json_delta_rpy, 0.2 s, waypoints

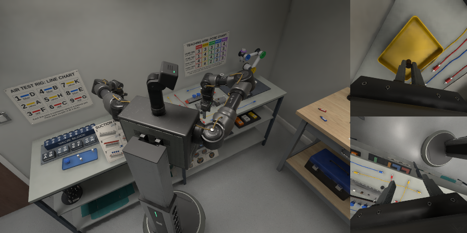R 493 -106 256, 0 0 -100, -100 10 0, 71. L 453 648 75, 0 0 -100, -25 -97 0, 15. Base. Camera -528 -395 1248, 64 34 -69, 41 -91 -7

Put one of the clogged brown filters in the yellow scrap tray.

{"left": {"position": {"x": 3.1, "y": 6.8, "z": -24.4}, "rotation": {"roll": 0.1, "pitch": 0.0, "yaw": 0.0}, "grip": 0.11}}
